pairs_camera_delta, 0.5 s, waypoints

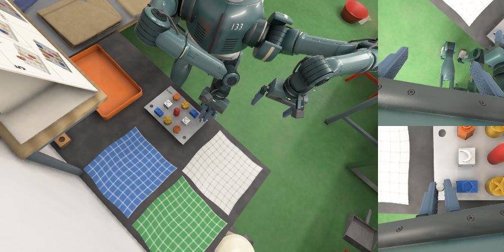R 61 -36 824, -40 68 61, -83 -55 7, 13. L 285 -65 684, -16 35 92, -93 -36 -2, 110. Base. Camera 800, 16 -35 -92

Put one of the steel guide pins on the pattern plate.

R: position x=-1 y=+2 z=+5 rotation rx=-0.6 ry=-0.2 rz=+0.0 grip=-12 | base forward=+0 left=+0 turn_left=+0.0
